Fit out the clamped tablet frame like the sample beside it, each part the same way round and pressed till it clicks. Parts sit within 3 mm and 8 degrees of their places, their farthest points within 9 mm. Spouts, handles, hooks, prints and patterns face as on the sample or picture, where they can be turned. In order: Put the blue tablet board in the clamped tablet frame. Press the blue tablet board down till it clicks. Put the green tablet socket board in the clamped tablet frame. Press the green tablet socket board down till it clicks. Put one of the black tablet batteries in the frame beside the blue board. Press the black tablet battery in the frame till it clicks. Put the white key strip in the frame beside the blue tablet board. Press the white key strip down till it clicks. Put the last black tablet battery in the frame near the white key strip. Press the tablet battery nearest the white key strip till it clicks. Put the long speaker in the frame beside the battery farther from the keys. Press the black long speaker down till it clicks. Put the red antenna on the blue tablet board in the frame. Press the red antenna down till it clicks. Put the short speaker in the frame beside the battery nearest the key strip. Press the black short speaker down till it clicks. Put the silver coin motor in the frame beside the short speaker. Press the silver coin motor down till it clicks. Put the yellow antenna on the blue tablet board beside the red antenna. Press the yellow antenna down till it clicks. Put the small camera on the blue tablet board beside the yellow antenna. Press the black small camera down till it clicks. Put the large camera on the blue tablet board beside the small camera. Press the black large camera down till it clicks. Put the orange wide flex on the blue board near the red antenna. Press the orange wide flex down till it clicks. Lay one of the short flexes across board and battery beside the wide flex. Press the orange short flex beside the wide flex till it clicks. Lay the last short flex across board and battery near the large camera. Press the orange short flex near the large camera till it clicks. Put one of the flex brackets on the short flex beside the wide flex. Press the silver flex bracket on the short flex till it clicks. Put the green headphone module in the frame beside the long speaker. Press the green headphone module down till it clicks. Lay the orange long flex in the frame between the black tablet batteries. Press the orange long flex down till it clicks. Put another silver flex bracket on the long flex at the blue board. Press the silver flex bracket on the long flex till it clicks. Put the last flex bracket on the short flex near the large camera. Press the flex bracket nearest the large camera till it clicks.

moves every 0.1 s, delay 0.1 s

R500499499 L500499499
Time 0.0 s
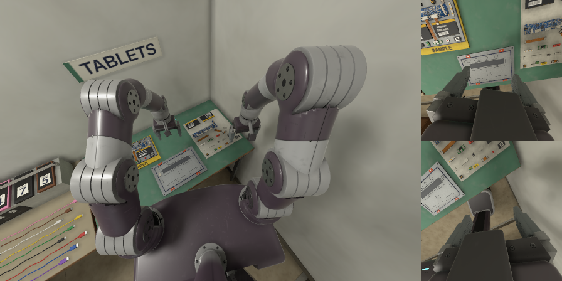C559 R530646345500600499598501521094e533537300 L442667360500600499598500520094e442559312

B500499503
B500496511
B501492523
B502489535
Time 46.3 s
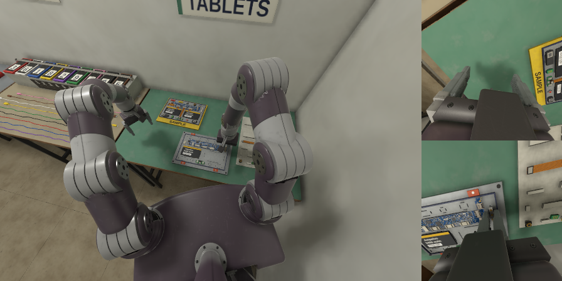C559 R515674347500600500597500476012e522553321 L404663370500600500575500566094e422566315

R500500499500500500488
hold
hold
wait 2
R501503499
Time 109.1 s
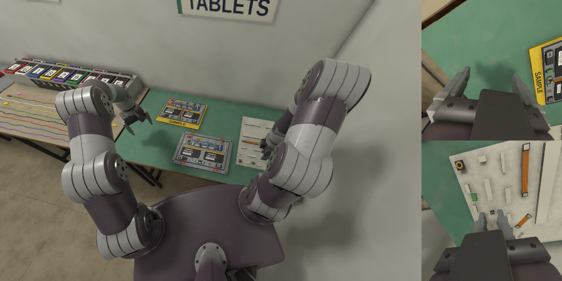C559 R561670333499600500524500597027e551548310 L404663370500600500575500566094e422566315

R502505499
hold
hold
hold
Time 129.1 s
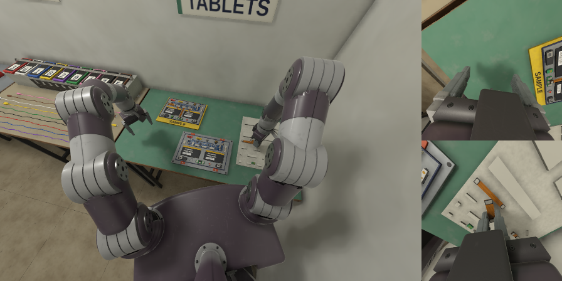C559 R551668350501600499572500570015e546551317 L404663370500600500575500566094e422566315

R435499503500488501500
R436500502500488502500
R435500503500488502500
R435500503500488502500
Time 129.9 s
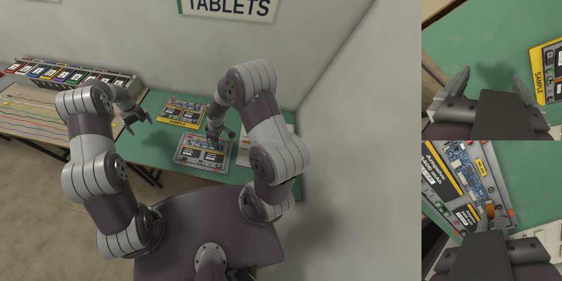C559 R498668353502600499542500591015e515553318 L404663370500600500575500566094e423566315

R445500502500490502500
R453501502500491501500
R463502502500493501500
R471504502500494501500
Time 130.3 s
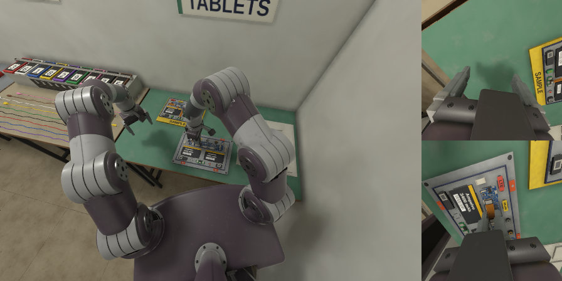C559 R476668354501600499529500596015e503558319 L404663370500600500575500566094e423566315

R481506501500496501500
R489508500500498501500
R495507500
R499505500
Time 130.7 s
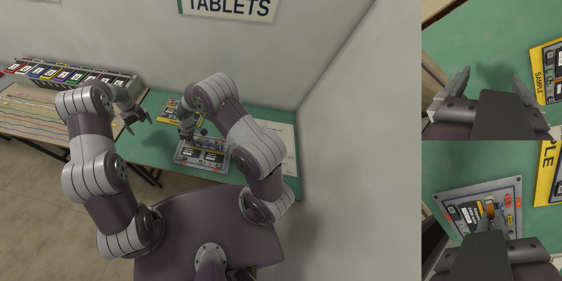C559 R469671355501600499524501597015e498562320 L404663370500600500575500566094e423566314

hold
hold
R501500499
hold
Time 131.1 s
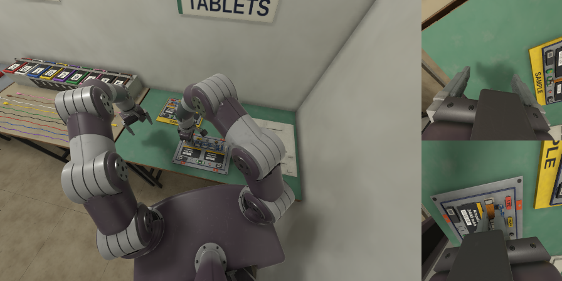C559 R468672355500600499525501597015e497563320 L404663370500600500575500566094e423566314

hold
hold
hold
R502499499
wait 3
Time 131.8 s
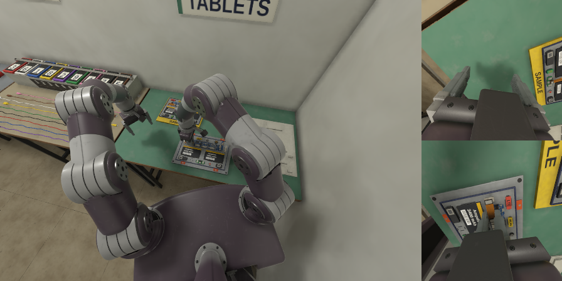C559 R469673355500600499525501597015e497563320 L404663370500600500575500566094e423566315

R501501500500499500500
R502503500
R502503500
R501502499501500500510
R501501499501500500505
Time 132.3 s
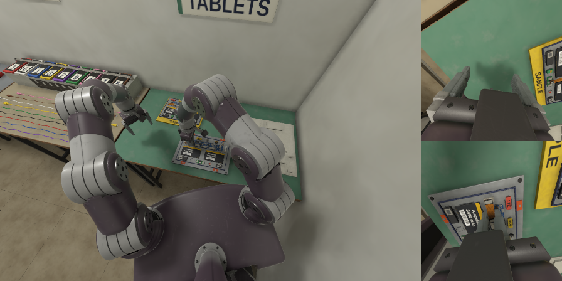C559 R469674355500600499524501597015e497564321 L404663370500600500575500566094e423566314

R501500499
hold
hold
hold
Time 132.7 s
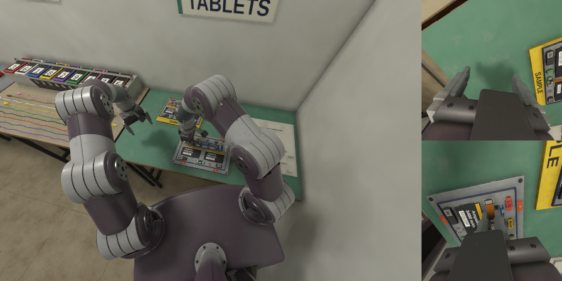C559 R469674355500600500524500597015e497564321 L404663370500600500575500566094e423566314

hold
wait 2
R501497499
R500494499
R494495499
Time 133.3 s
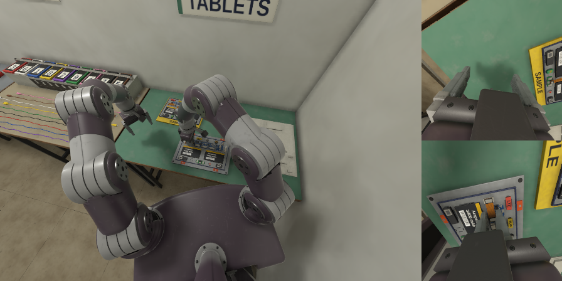C559 R469674355500600500524500597020e497564321 L404663370500600500575500566094e423566314

R489497499
R492499499
hold
hold
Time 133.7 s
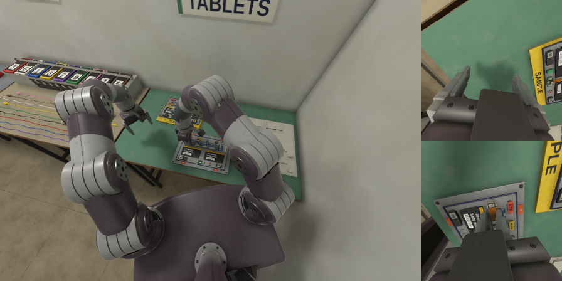C559 R466673355501600500524500597020e495564320 L404663370500600500575500566094e423566315

R501499499500500500480
hold
R500499500
hold
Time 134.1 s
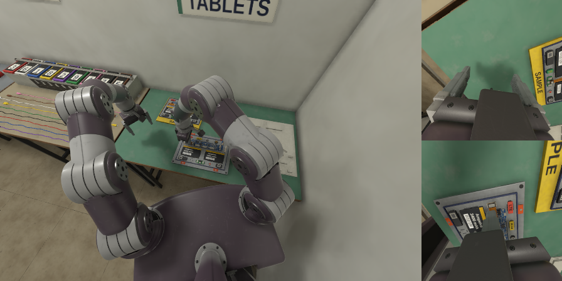C559 R466673355501600499524500597000e495564320 L404663370500600500575500566094e423566315

R501500499
R502504498
R503509498
R503511498
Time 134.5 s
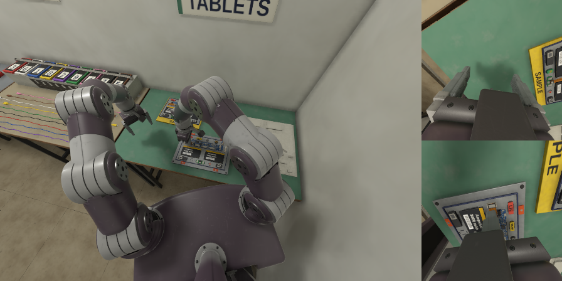C559 R466674355501600499524500597000e495565320 L404663370500600500575500566094e423566315

R504513498
R504513498
hold
hold
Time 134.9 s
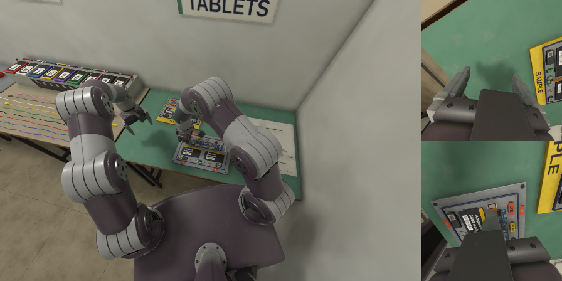C558 R466675356500600501524500597000e495566322 L404663371500600500575500566094e423566316

hold
R503508498
R502503499
R501497499
R502492499500500500528
